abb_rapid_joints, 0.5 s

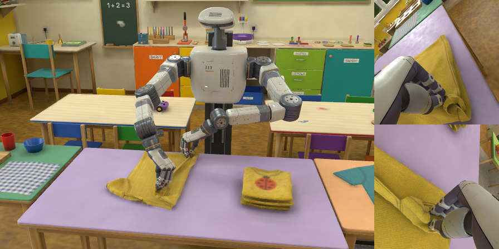R joints 76 16 -71 33 90 -61 -69, 763 -173 38, 20 -20 -96, 30 94 -13, 0, tips 14 40 125, 22 54 127, 3 52 127, -12 47 122, -28 49 109. L joints 71 22 -88 96 83 -40 -15, 479 -108 35, 2 -17 -98, -10 98 -17, 0, tips 13 -40 125, 20 -51 126, 3 -50 126, -13 -48 122, -27 -49 109. Torso joints 579. Camera 1933 89 752, -92 -13 -37, -13 99 -1
T_ROB_R: MoveAbsJ [76.1,16.3,-70.6,33.2,90.2,-61.5,-68.6], vmax, fine, tool0;
T_ROB_R: g_MoveTo 0.0;
T_ROB_R: Set_thumb [13.8,39.9,125.2];
T_ROB_R: Set_index [22.5,54.0,126.7];
T_ROB_R: Set_middle [3.1,52.1,127.3];
T_ROB_R: Set_ring [-12.3,47.1,122.0];
T_ROB_R: Set_little [-28.0,49.2,109.2];
T_ROB_L: MoveAbsJ [70.9,21.6,-88.2,95.7,82.5,-40.5,-14.9], vmax, fine, tool0;
T_ROB_L: g_MoveTo 0.0;
T_ROB_L: Set_thumb [12.7,-40.1,124.9];
T_ROB_L: Set_index [20.2,-51.0,125.8];
T_ROB_L: Set_middle [3.4,-50.0,125.8];
T_ROB_L: Set_ring [-12.7,-47.7,122.1];
T_ROB_L: Set_little [-27.1,-49.1,109.3];
Set_torso [579.2];

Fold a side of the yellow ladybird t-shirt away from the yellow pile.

T_ROB_R: MoveAbsJ [75.6,15.7,-70.5,32.1,90.1,-61.2,-69.6], vmax, fine, tool0;
T_ROB_R: Set_thumb [16.2,57.0,119.0];
T_ROB_R: Set_index [20.4,42.2,123.2];
T_ROB_R: Set_middle [4.2,44.5,123.7];
T_ROB_R: Set_ring [-12.3,47.0,121.9];
T_ROB_R: Set_little [-27.9,49.1,109.2];
T_ROB_L: MoveAbsJ [70.6,21.4,-88.3,95.5,82.4,-40.3,-15.0], vmax, fine, tool0;
T_ROB_L: g_MoveTo 0.5;
T_ROB_L: Set_thumb [19.1,-72.2,109.6];
T_ROB_L: Set_index [19.4,-31.4,116.9];
T_ROB_L: Set_middle [4.5,-41.2,121.6];
T_ROB_L: Set_ring [-12.6,-47.2,121.9];
T_ROB_L: Set_little [-27.0,-49.1,109.3];
